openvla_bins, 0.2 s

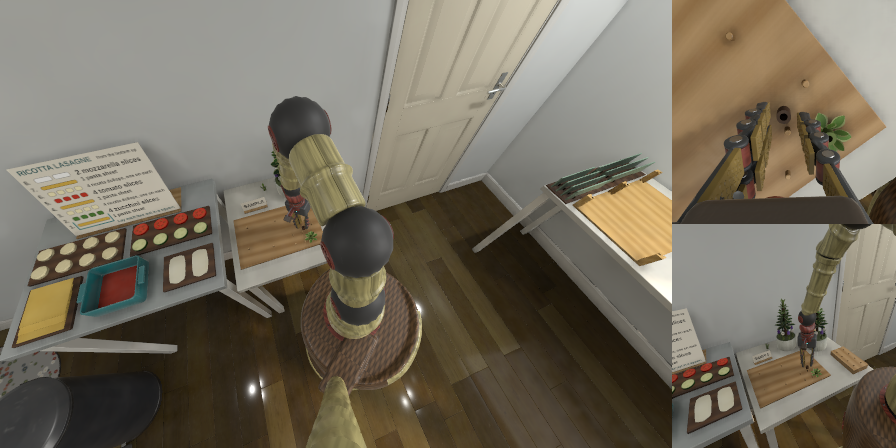R -157 1 1052, 0 51 86, 94 30 -18, 28. Base. Camera 959, 0 -51 -86

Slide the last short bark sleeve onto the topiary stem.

129 132 137 128 128 128 47 128 128 128
